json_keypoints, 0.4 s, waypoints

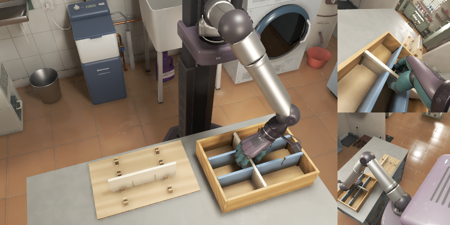R 545 -77 65, -2 -1 -100, 4 -100 1, 27, tips 15 25 124, 21 68 126, 3 67 125, -12 65 121, -28 68 109. Base. Camera 1086 -565 1106, -63 22 -74, 35 94 -3
{"arm": {"points": [547.4, -74.8, 185.1, 543.7, -52.9, 64.8, 545.6, -100.1, 65.5], "thumb": [15.3, 25.3, 124.3], "index": [21.0, 68.3, 125.5], "middle": [3.3, 66.8, 124.8], "ring": [-12.0, 65.2, 121.3], "little": [-27.5, 68.3, 108.8]}, "base": [0.0, 0.0, 0.000]}

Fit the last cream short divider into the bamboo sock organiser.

{"arm": {"points": [547.2, -75.6, 222.3, 543.3, -54.0, 102.0, 545.4, -100.8, 102.7], "thumb": [15.3, 25.6, 124.6], "index": [21.0, 69.1, 125.4], "middle": [4.3, 68.3, 124.8], "ring": [-12.3, 68.5, 121.7], "little": [-27.4, 69.9, 108.8]}}
